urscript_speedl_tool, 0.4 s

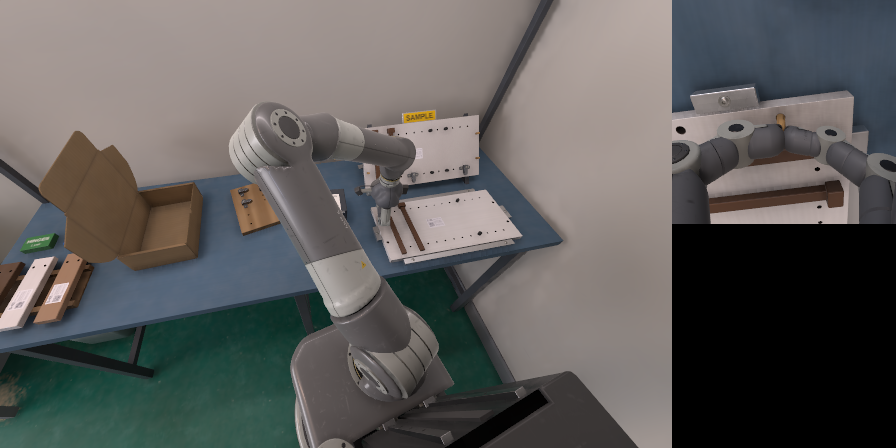R 160 702 574, 0 100 4, -3 -4 100, 0, tips 0 -11 156, 30 111 168, 0 8 159, -30 116 165. Base. Head -23 53. Camera 746, 0 79 61, 100 0 0

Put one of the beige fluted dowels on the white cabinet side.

speedl(in_tool([-0.001, 0.000, 0.036, 0.00, 0.00, 0.00]), a=5)
rq_move(255)
set_thumb([0.000, 0.053, -0.039])
set_index([0.000, -0.010, 0.007])
set_middle([0.000, -0.078, -0.071])
set_ring([0.000, -0.011, 0.008])
set_base([0.000, 0.000, 0.000])
set_head([0.00, 0.00])
